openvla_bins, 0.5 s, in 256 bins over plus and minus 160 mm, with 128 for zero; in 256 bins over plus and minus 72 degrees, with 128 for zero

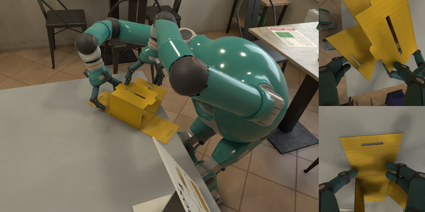R -187 -15 947, 24 82 52, 54 -55 63, 60, tips 0 -39 137, 12 38 138, -12 38 139. L -64 -88 928, -35 78 53, -86 -3 -52, 100, tips 0 59 146, 12 -58 146, -12 -58 147. Base. Camera 639, 8 -75 -66

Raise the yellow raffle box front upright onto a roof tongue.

128 128 128 128 128 128 114 128 128 128 128 128 128 128 128 128 129 135 111 129 157 135 202 128 128 128 128 128 128 128 128 128 128 128 128
